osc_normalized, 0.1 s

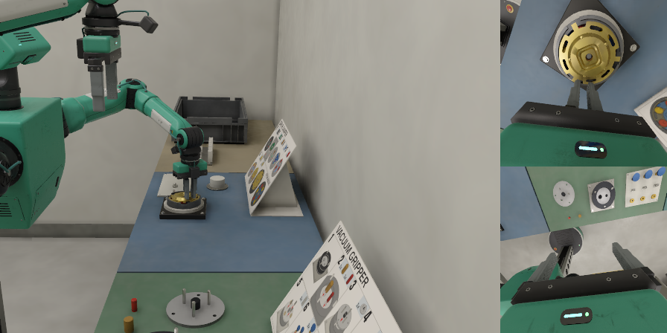R 393 -369 549, 0 0 -100, 0 -100 0, 110. L 514 319 81, -1 0 -100, 89 47 0, 14. Base. Camera 613 -1372 743, 6 95 -31, 100 -5 3

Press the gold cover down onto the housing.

[0.000, 0.000, 0.000, 0.000, 0.000, 0.000, -1.00, -0.002, 0.004, 0.001, 0.000, 0.000, 0.000, 0.82, 0.000, 0.000, 0.000]
